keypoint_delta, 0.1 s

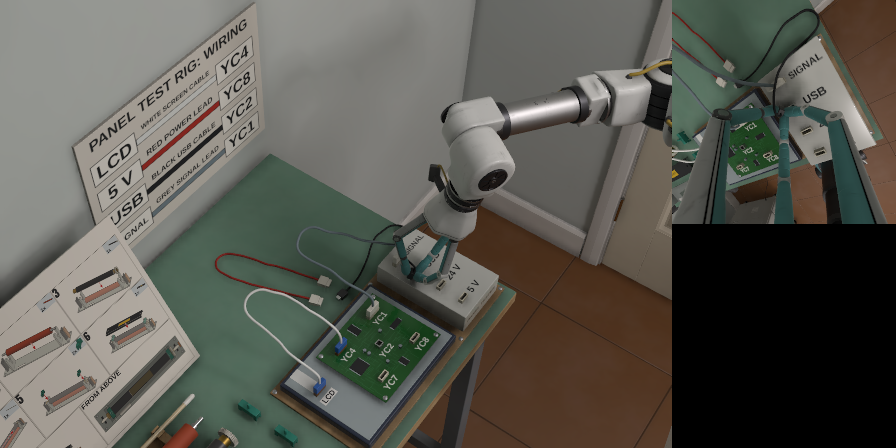R 142 1368 1004, -27 96 0, 94 27 -19, 4, tips 0 -15 199, 6 2 198, -3 2 198. Base. Camera 1437, 0 78 63, 100 0 0

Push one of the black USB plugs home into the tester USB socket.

R500500500504501500495499501t500511498i492494496m505493497
